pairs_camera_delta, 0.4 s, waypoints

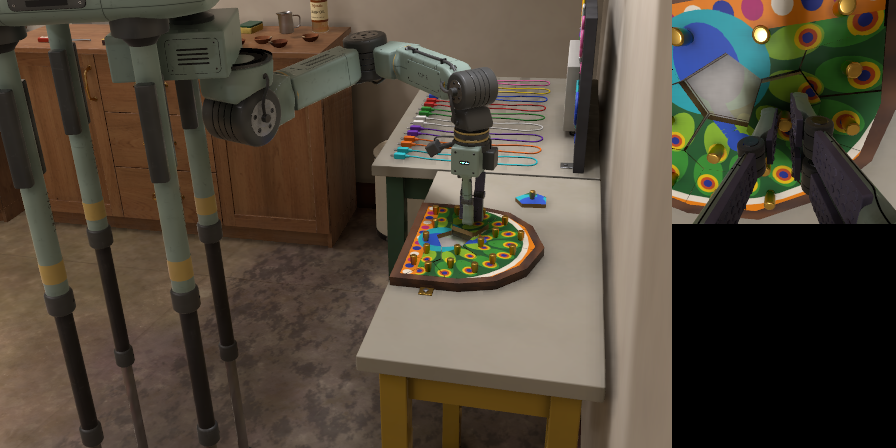R 255 -20 1505, 5 90 44, 42 -42 80, 10. Base. Camera 707, -5 -90 -44

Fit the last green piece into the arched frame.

position x=+1 y=+7 z=+3 grip=-10 | base forward=+0 left=+0 turn_left=+0.0
